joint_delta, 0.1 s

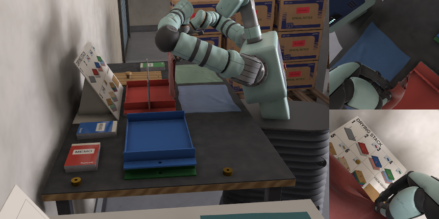R joints 104 74 -54 137 89 -91 101, 492 -102 1044, 32 13 -94, 88 32 35, 0, tips 14 39 103, 17 47 106, 2 43 103. L joints 123 50 -64 111 159 -125 -24, 431 62 1044, 60 22 -77, 72 25 64, 0, tips 14 -43 100, 20 -49 105, 4 -47 104. Torso joints 139. Base. Camera 36 1509 1444, 27 -88 -39, -96 -28 -3

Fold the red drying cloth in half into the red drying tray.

R495501500497496505494500t503526485i499477489m501494497 L497496499494497499497500t503482489i496519491m500509496 B499501500
